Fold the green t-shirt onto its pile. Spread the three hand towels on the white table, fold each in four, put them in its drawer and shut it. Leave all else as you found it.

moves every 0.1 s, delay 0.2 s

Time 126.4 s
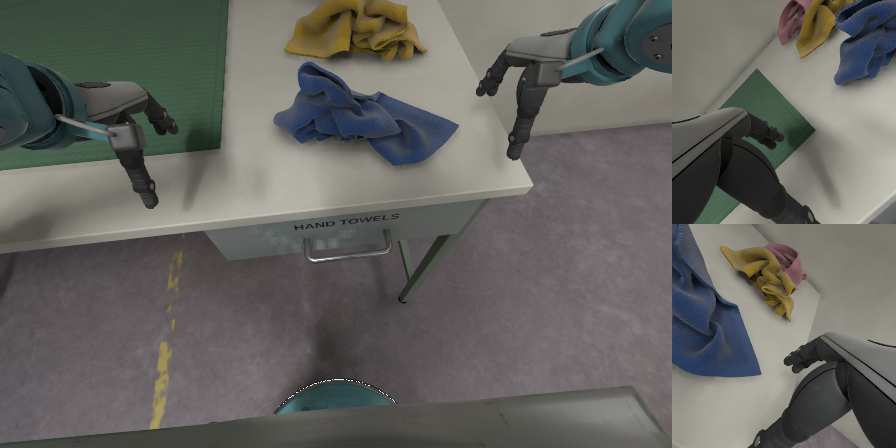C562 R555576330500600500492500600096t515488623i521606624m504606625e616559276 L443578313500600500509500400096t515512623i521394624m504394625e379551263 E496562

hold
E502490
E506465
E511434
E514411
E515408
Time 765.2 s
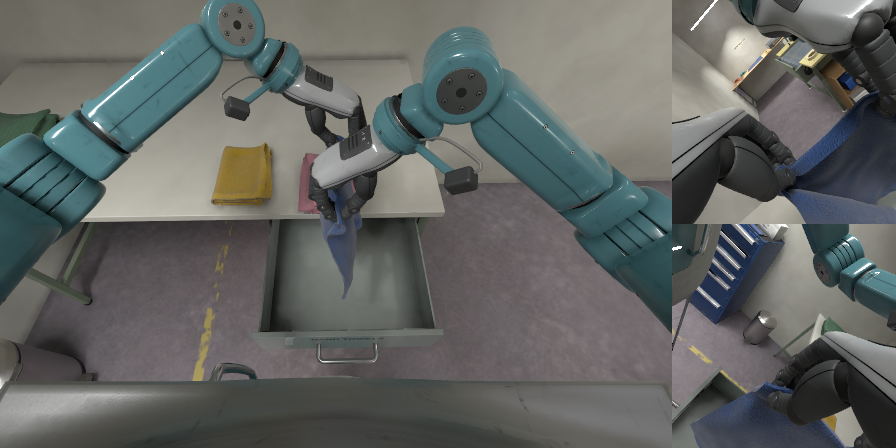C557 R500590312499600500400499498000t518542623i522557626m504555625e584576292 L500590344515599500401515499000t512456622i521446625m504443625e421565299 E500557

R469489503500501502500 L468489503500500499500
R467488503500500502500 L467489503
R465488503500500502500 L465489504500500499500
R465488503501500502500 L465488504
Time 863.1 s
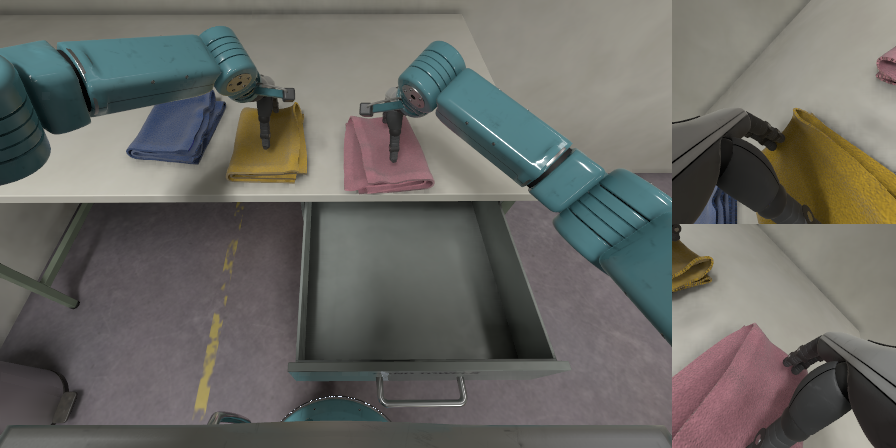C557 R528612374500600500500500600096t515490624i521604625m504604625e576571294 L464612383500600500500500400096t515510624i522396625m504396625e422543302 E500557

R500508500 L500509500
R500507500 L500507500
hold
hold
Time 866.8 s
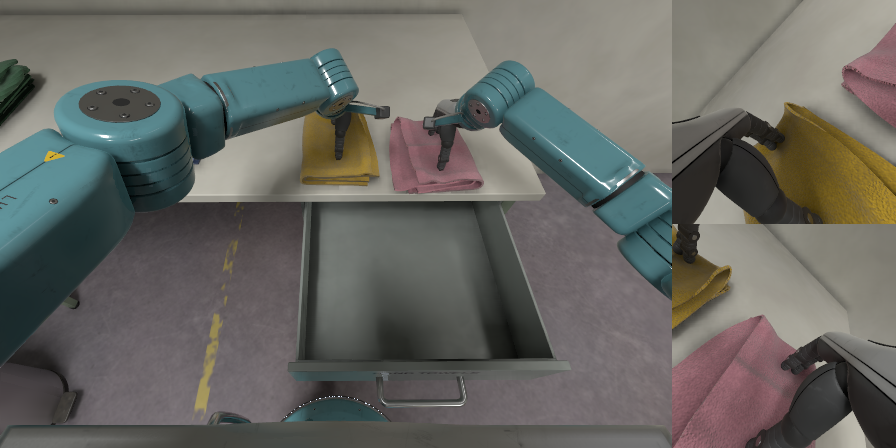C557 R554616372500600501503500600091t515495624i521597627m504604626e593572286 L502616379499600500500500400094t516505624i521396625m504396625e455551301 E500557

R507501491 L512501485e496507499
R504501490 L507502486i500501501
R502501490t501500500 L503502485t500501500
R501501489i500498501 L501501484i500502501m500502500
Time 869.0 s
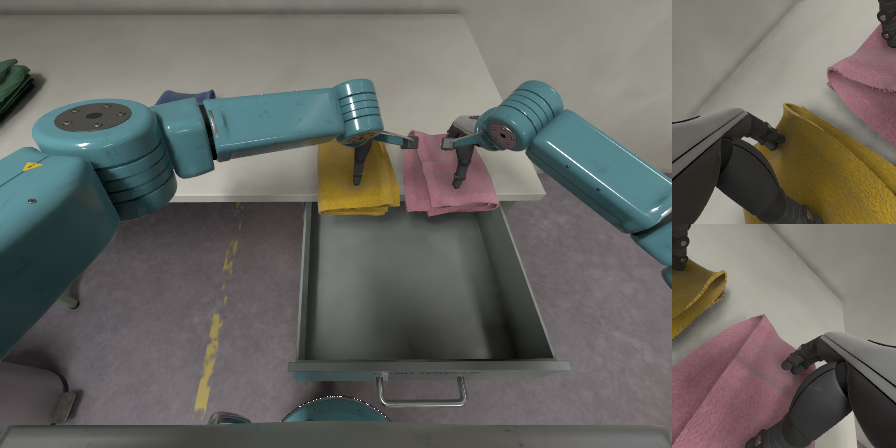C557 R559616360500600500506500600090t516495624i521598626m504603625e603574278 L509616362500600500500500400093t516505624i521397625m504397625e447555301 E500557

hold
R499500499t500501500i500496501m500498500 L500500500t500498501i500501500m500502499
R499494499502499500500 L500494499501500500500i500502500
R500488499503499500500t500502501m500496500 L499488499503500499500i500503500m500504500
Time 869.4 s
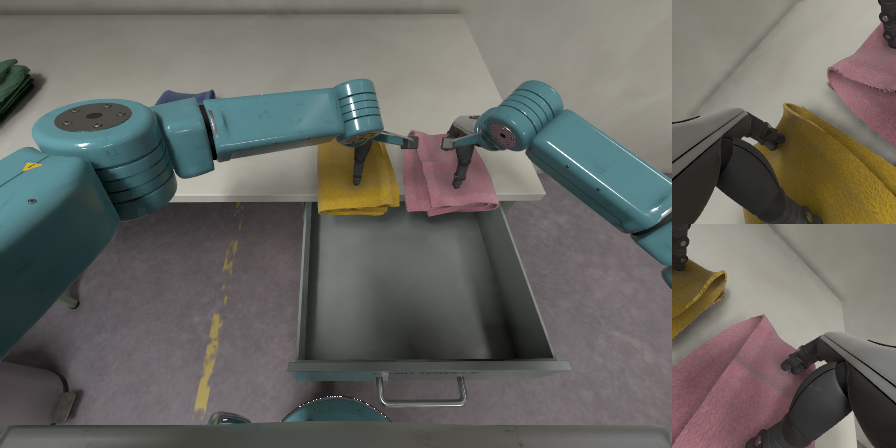C557 R559616360500600500506500600090t516495624i521597626m505603625e603574278 L509616362500600500500500400093t515505624i521397625m504397625e447555301 E500557

R500483499504499500500t500501501 L499483499504500500500
R499481499504499500500t500499501i500503499 L499482498504500500500t499501501
R500484498505499500500i500505498 L500484497505500500500t500502500m500500501
R500488495507499500500t500500499m500499500 L500488495507500500500t500501500i500501500m500501500e491493501
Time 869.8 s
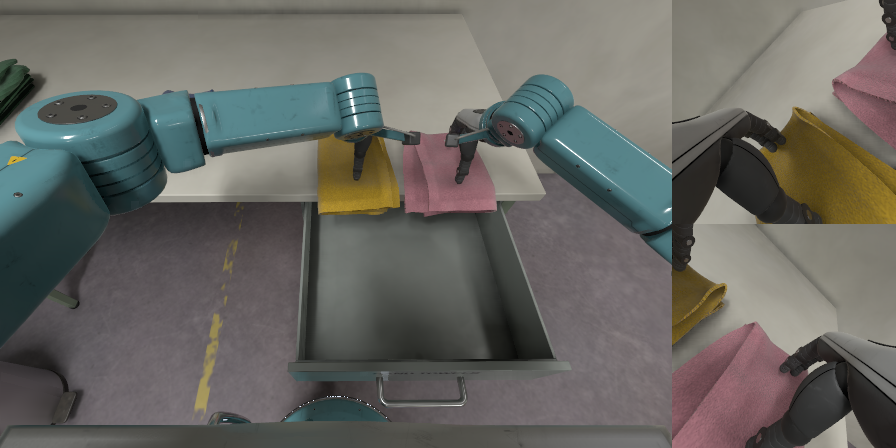C557 R559611360501600505504495600085t516496625i521593627m505599625e604573277 L509611362500600505500505400088t515503625i521401625m504401625e444553302 E500557

R499492488510499500500t500503500m500498500 L499492488510500500500e490495501
R499493481513499500500t500508501i500498501m500496500 L500493479512500500500i500502500m500502500
R498494475514499500500t499500500i500499500m500499500 L500494472513500500500i500502500
R498496471513499500500t500504500i500496500m500498500e519502474 L500495468514500500500t500493501i500507501m500504500
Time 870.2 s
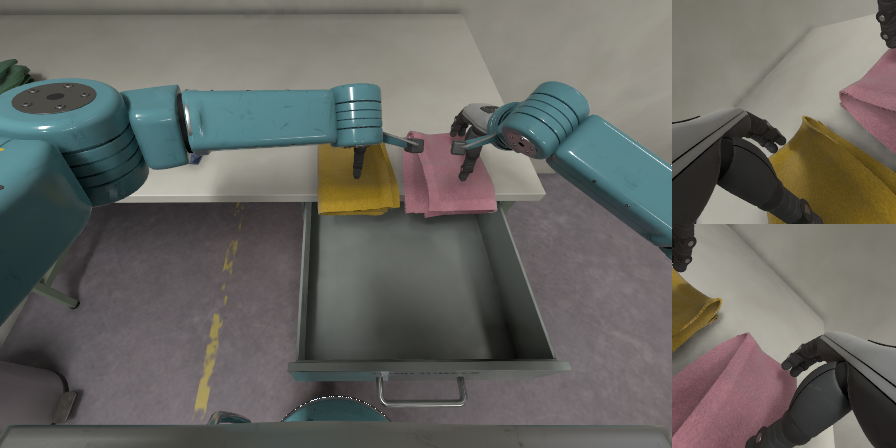C557 R559607358501599514503486599086t516497625i521598626m505598625e608573273 L509607360500599515500515401089t515505625i521401625m504402625e441551302 E500557

R498497469513499500500t500497499i500501499m499500500 L500497466513500500500t500498499i500501500m500501500
R498498469513499499500t500500499i500501500m500498500 L500499466513500500500t500495501i500504501m500502500e500506499
R498499472513499499500t500506500i500496500m500496500 L500500469513500501500t500503499i500499499e505506498
R499501474513499500500t500501500i500498500m500499500 L500501473513500501500t500501500i500500499e508508498
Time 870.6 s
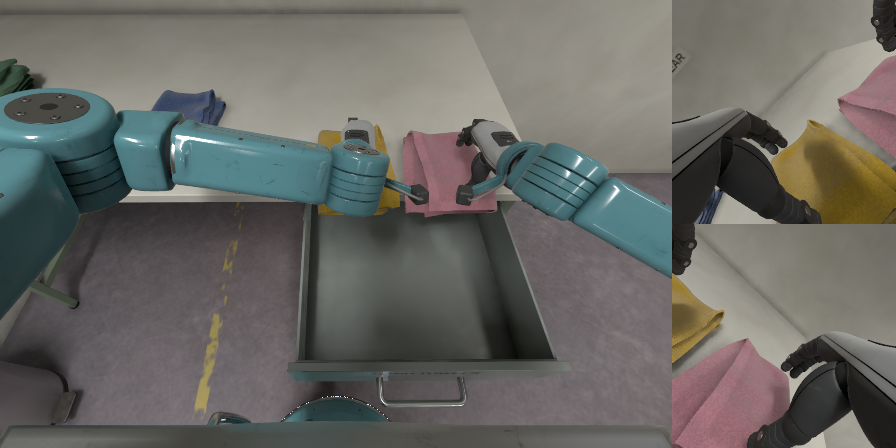C557 R558604347500594534502466594080t515500625i521595626m504596625e616574262 L509604347501594534500534406080t515500625i521406626m504404625e437553302 E500557

R500505476512499500500t500505500i500495500m500498500 L500504475511499500500t500494500i500504500m500503500e509511497
R500508477511500500500t500497499i500501499m500501500 L500508476511499500500t500498499i501500500m500501500e510513496
R500511478511500500500 L500511477511500500500t500498500i500503500m500502500
R500514478511500500500t500497500i500501500m500499500 L500513478511500500500t500502499i500499500e509522492
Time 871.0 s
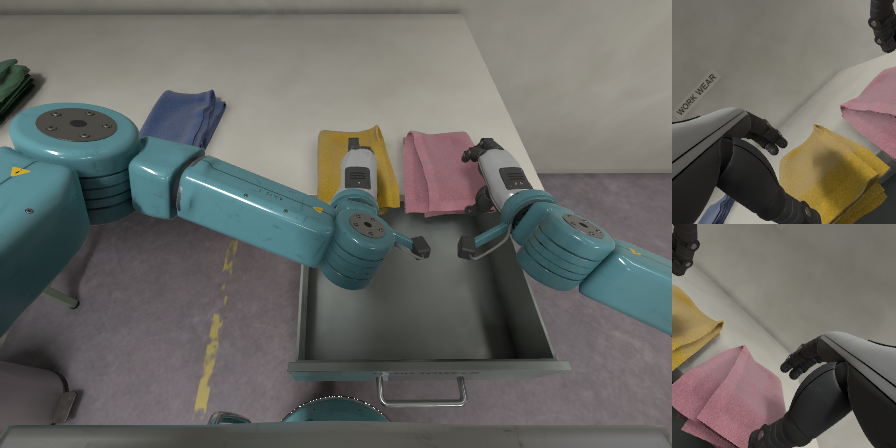C557 R558605335500585553500447585074t515503625i521592626m504593625e620576251 L509604335500585553500553415076t515498625i521408626m504406625e439556301 E500557

R500515480511500500500m500499500 L500513480511500500500e507527490
R500515482511500500500t500501500m500498500 L500513482511500500500t500502500i500499500e506528488
R500512485511500499500m500499500 L500511485511500500500t499500500e505526487
R500509489510500499500 L500508489510500500500t500499500e503522488
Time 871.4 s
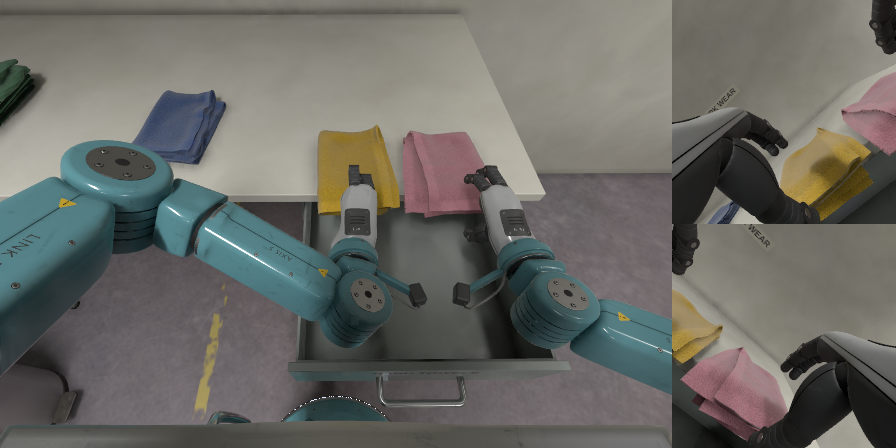C557 R558609327500576564500436576078t515500624i521593625m504593625e621579241 L509609327501576565500565424077t515499624i521408626m504407625e443565298 E500557

R499505494506500500500 L500505494506500501500e502513493
hold
hold
hold
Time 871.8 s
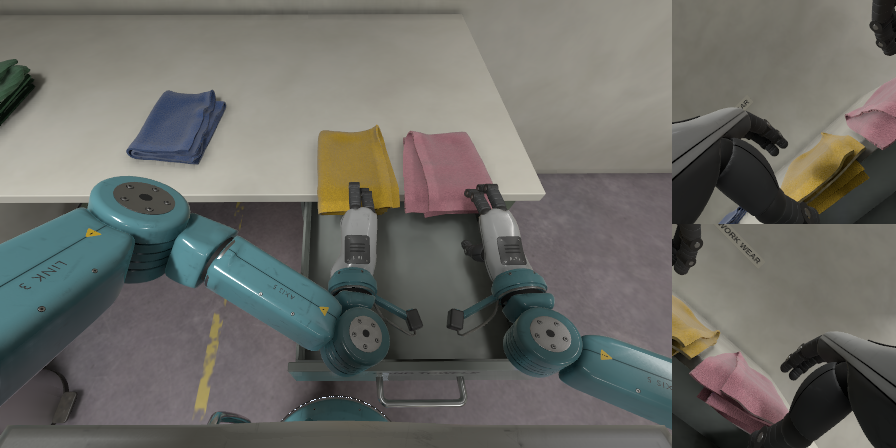C557 R558613323500567574500426567076t515501624i521593625m504592625e620582235 L509612323500567574499574433076t515499624i521408625m504407625e444574294 E500557

hold
hold
L499501501
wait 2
R500501501
R500505503t500497500i500503500m500503500
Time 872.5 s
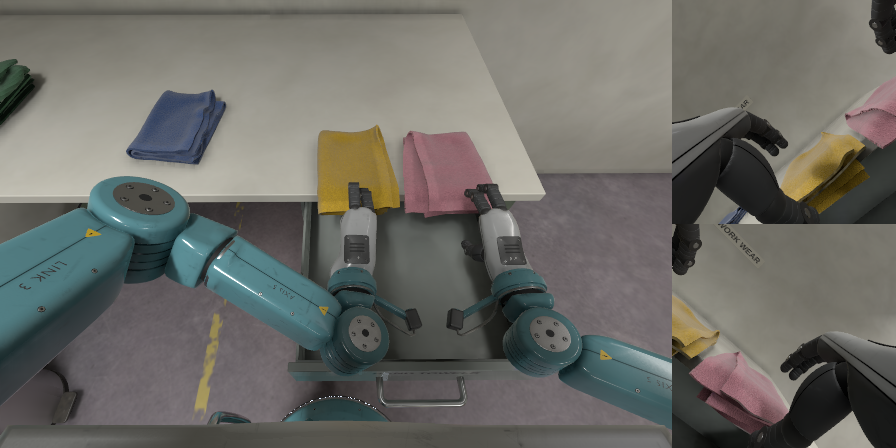C557 R558613323500567574500426567076t515501624i521593625m504592625e620582235 L509612323500567574499574433076t515499624i521408625m504407625e444574294 E500557

R500510506i500502500m500502500
R500514509t500494500i500505500m500505500
R500517511t500498500i500502500m500502500
R500517512t500495500i500505500m500506500
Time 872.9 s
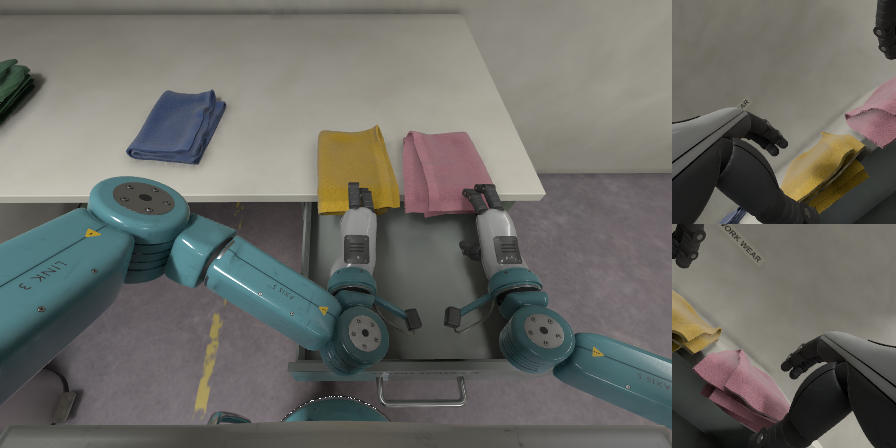C557 R558616325500567574500426567081t515499624i521595626m504594625e619583235 L509612323500567574499574433076t515499624i521408625m504407625e444574294 E500557

R500516513t500498500i500502500m500503500
R500512514501500500500t500494499i500505499m500506500
R500508515502500500500t500498500i500502500m500502500
R500505517503500500500t500495499i500504499m500505500
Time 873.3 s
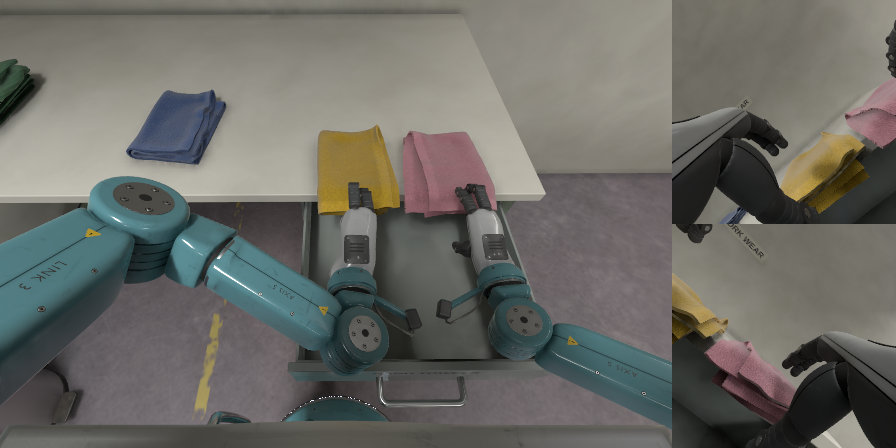C557 R558622330500567574500426567091t515494624i521600626m504600625e616587237 L509612323500567574499574433076t515499624i521408625m504407625e444574294 E500557

R500504519504500500500t500499500i500501500m500501500
R500503520504500500500t500497499i500502499m500504500
R500501520504500500500e493504513
R500500519503500500500
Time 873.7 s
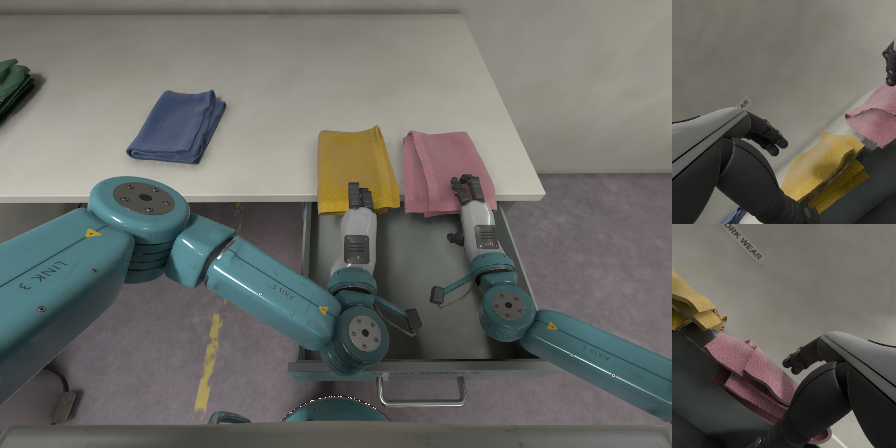C557 R558624336500564577500423564096t515490624i521602625m504604625e612590240 L509612323500567574499574433076t515499624i521408625m504407625e444574294 E500557

R500500518502500500500
R500500517502500500500
R500500517502500500500
R500500516502500500500
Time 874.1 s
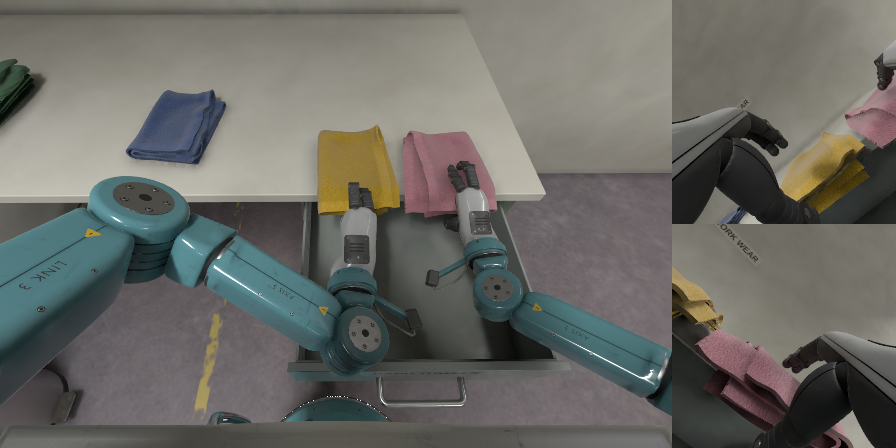C557 R557625346500560580500420560096t515488623i521602625m504606625e609591245 L509612323500567574499574433076t515499624i521408625m504407625e444574294 E500557

R500500514502500500500
R501499512503500500500
R500500509
R500501505501500500500
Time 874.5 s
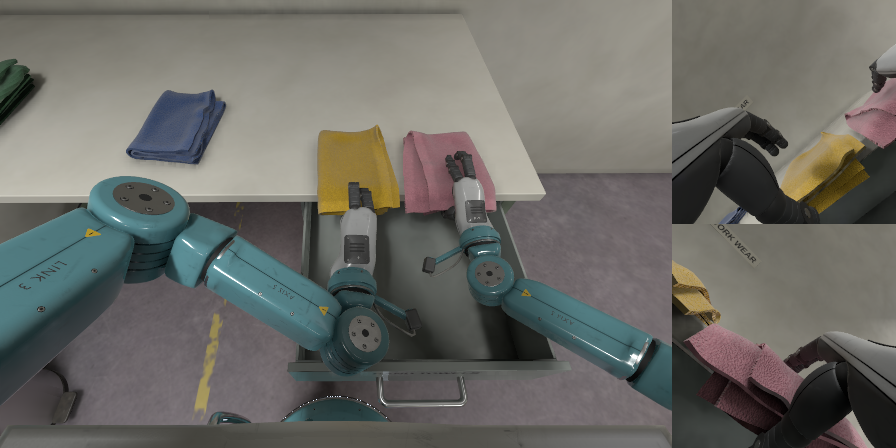C557 R558624352500557582500418557096t515488623i521602626m504606625e605593248 L509612323500567574499574433076t515499624i521408625m504407625e444574294 E500557

hold
hold
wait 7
R500499500501500500500t500503500i500502499m500498500
R500499501502500500500t500505501i500501500m500496500
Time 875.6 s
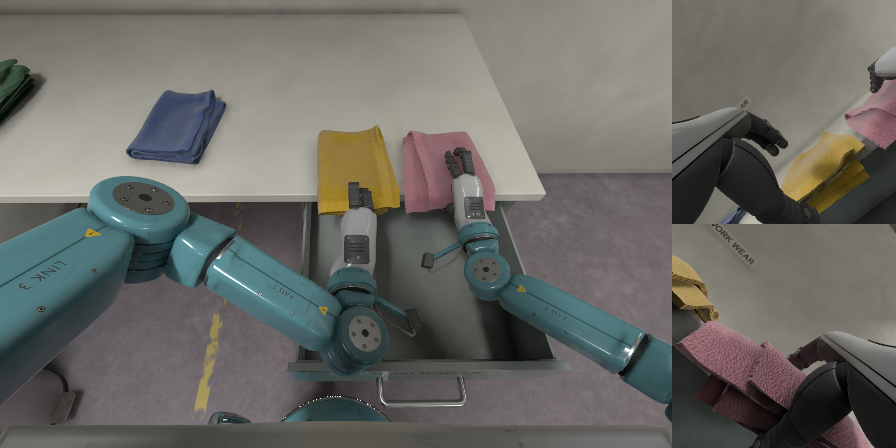C557 R558624354500556583500417556096t515488623i521602626m504606625e604594250 L509612323500567574499574433076t515499624i521408625m504407625e444574294 E500557

R500500501502500500500t500505501
R499499501502500500500t500504502i500501500
R499497500502500500500i500499500m500497500
R500496499t500504501i500499500
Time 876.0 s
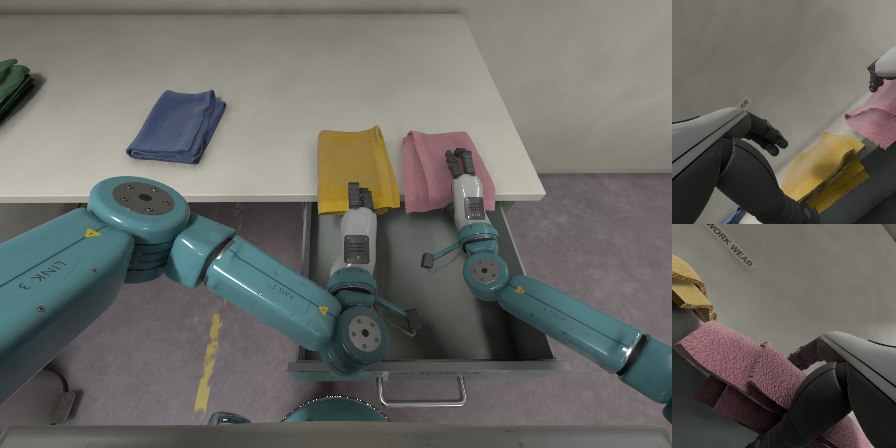C557 R558624354500554584500416554096t515492623i521602625m504603625e604594250 L509612323500567574499574433076t515499624i521408625m504407625e444574294 E500557

R500494499t500502501i500499500m500496500
R500494498m500496500
R501496496
R501499494499500500500i500501498m500496500
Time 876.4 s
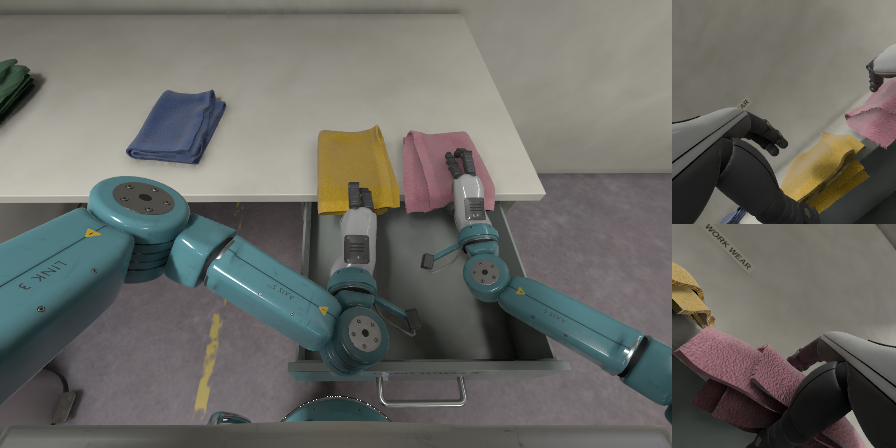C557 R557623354500553585500415553093t515490624i521596627m504599625e604594250 L509612323500567574499574433076t515499624i521408625m504407625e444574294 E500557

R500500492t500506501i500504499m500499500
R500501491499500500500t500514502i500499500m500496500
R500501491t500504500i500500499
R500501491499500500500t500502499i500495499m500495500
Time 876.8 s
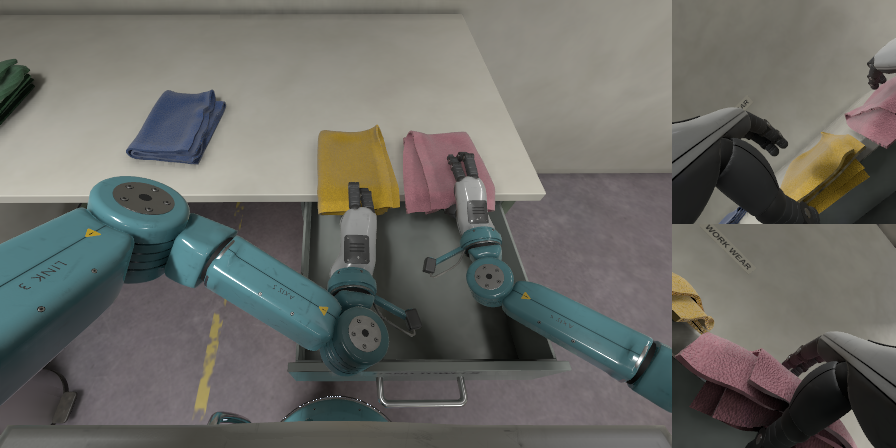C557 R558622351500554584500416554087t515494625i521598626m504596625e605593248 L509612323500567574499574433076t515499624i521408625m504407625e444574294 E500557

R500500492t500500499i501493499m500496500
R500498494499500500500t500503499i501497499m500495500
R500498495498500500500t500505500i500496500
R500497495498500500500t500505500i500495500m500495500
